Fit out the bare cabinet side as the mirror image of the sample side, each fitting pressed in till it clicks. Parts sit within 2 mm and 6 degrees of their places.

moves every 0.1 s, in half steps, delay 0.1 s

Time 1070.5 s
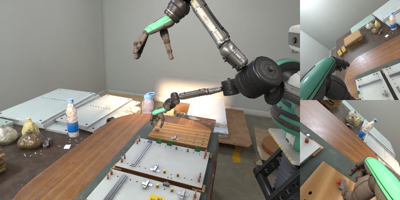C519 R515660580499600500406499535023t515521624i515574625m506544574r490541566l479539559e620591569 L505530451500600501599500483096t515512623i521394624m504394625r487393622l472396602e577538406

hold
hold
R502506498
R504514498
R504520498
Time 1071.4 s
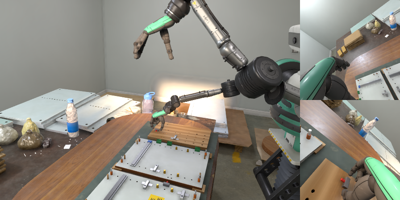C519 R515665580499600500406499535023t515521624i515574625m506544574r490541566l479539559e620593568 L505529451500600501599500483096t515512623i521394624m504394625r487393622l472396602e577538406

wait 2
Rt500502500i500498500
Rt500505500i500496500
hold
Rt500504500i500496500
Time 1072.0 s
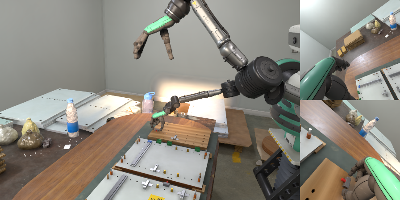C519 R515665580499600500406499535020t515523624i515572625m506544574r490541566l479539559e620593567 L505529451500600501599500483096t515512623i521394624m504394625r487393622l472396602e577538406

Rt500503500i500496500
Rt500503500i500496500
Rt500503500i500496500
Rt500501500i500499500
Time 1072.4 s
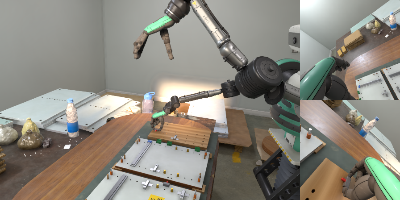C519 R515665580499600500406499535014t515527624i515568626m506543574r490541566l479539559e620593567 L505529451500600501599500483096t515512623i521394624m504394625r487393622l472396602e577538406

Rt500505499i500495499m500500499r500500499l500500499
Rt501509497i501491497m500500497r500500497l500500497
Rt501510497i501489497
Rt501511497i502489497m500500497r500500497
Rm500500497r500500497l501501498
Ri501490498m500500497l501501498
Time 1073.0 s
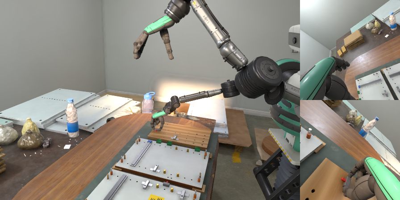C519 R515665580499600500406499535012t515528624i516566625m506544571r490540562l479539556e620593567 L505529451500600501599500483096t515512623i521394624m504394625r487393622l472396602e577538406

Rm500500497r500500497l501501498
Rm500500497l500500498
R500492500m500500497r500501497l500500498
R500482500
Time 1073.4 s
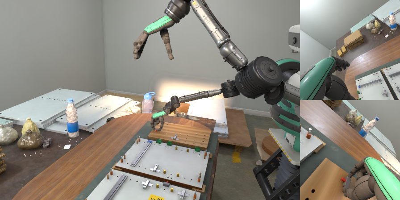C519 R515665580499600500406499535012t515528624i515566625m506544567r490540559l479540554e620593567 L505529451500600501599500483096t515512623i521394624m504394625r487393622l472396602e577538406

R500460498m500500497r500501498l500501498
R500440496
R503430476
R506440438i502489497m500501499r500501499l500501499
